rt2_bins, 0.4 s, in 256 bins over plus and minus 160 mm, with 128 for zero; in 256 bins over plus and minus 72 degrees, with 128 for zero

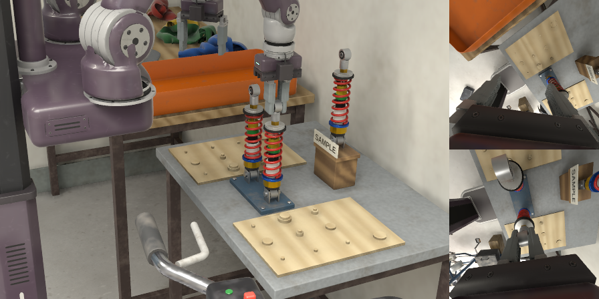R 454 -58 246, 0 0 -100, 100 -6 0, 20. L 392 225 312, 0 0 -100, 72 -69 0, 94. Base. Camera -260 -1369 840, 37 82 -43, 91 -40 1

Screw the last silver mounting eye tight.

0 128 128 128 129 128 127 144 128 128 128 128 128 128 0 128 128 128
